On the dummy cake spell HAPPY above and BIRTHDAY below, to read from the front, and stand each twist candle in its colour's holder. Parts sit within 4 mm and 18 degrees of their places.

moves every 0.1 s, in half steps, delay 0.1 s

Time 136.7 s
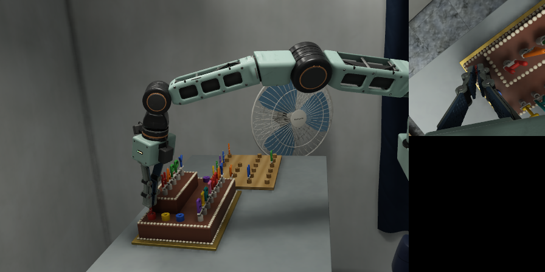C516 R454609491479597515561501580005e556532481

hold
hold
hold
R500500500500500500500
hold
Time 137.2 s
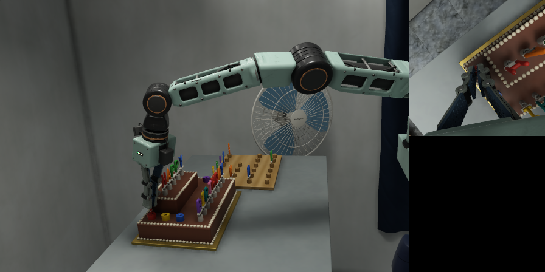C516 R454610491479597515560501580005e556532480

hold
hold
R500500500500500500512
hold
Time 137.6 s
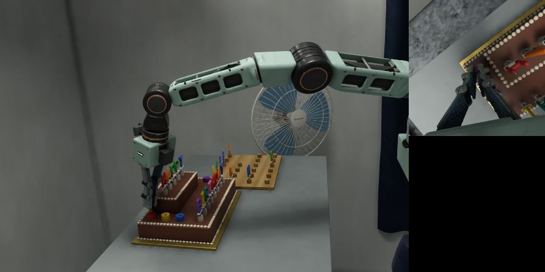C516 R454610491479597515560501580005e556532480

hold
R498500500
R498494500
R500472500
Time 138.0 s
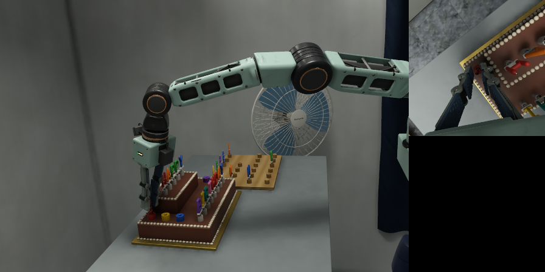C516 R454610491479597515560501580018e556532480

R502444502500502500506
R504416501
R509404507500504498500
R526416522496516499500
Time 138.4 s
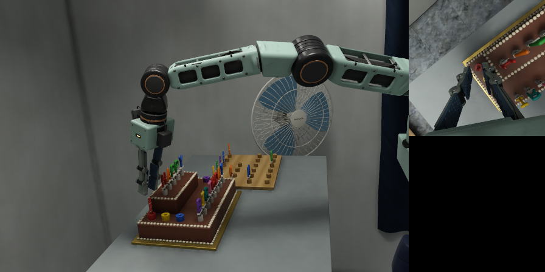C516 R455593492479597516562501579024e557527482

R543438540492528499500
R552464549492534499500
R553488552491536497500
R549506553491536497500
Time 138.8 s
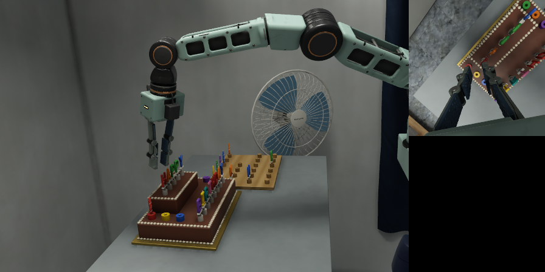C516 R464585500482597514576504565024e562514482

R549512557491536497500
R547514557491536497500
R543516558492536499500
R542518560492536499500
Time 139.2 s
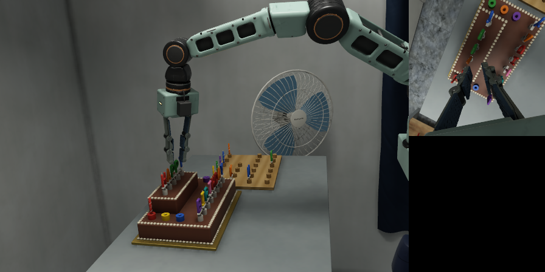C516 R475588514487599511592508538024e568504485

R540516561491536497500e504490514
R536516561491536497500
R534516561491536497500
R532516562492536499500
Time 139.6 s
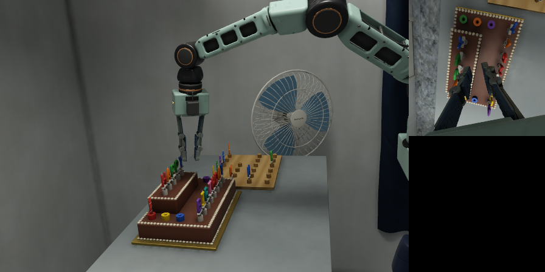C516 R483591526491599508599508514024e569502488

R533516566492536499500
R528516564492536499500
R527516567492536499500
R525518567491536497500
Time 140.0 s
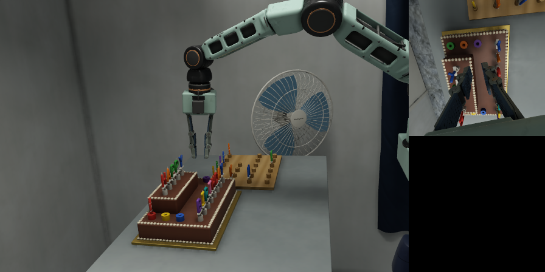C516 R489595540493600503599508486024e568501494

R521516568490536498500
R519516570490536500500
R517518570492536499500
R517520570492536499500
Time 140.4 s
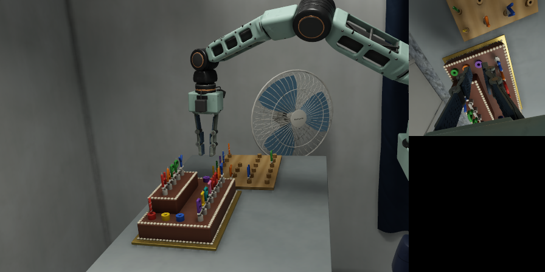C516 R494598555494600498591505460024e566504504

R513526571492534499500
R511534567492530499500
R507542556494526499500
R503540534498518500500
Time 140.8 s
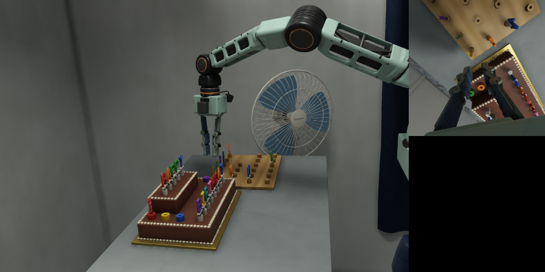C516 R497605570494600493579500438024e564511516

R502532514500508500500
R500516502
R500506500
R500500500
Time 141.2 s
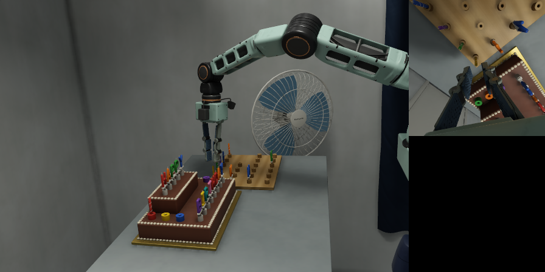C516 R497610573493600493575500434024e563516520

hold
R500506500
R500530502e491518497
R500550502
R498548500
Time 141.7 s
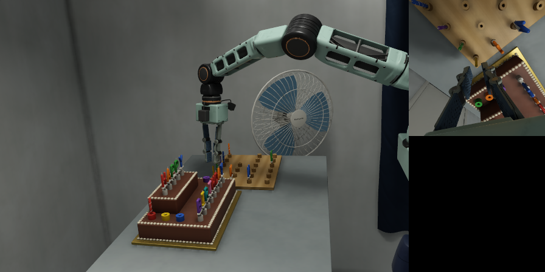C516 R497613573493600493575500434024e562517519

R500532500
R500518500
R500510500
hold
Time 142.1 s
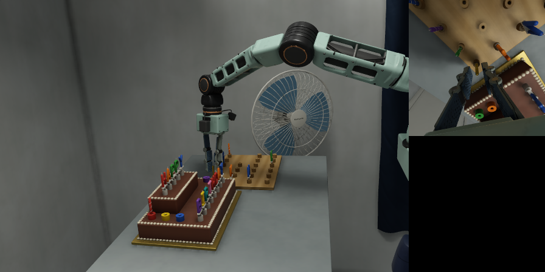C516 R497621573494600493575500434024e560521520

hold
R500500500500500500476
hold
hold
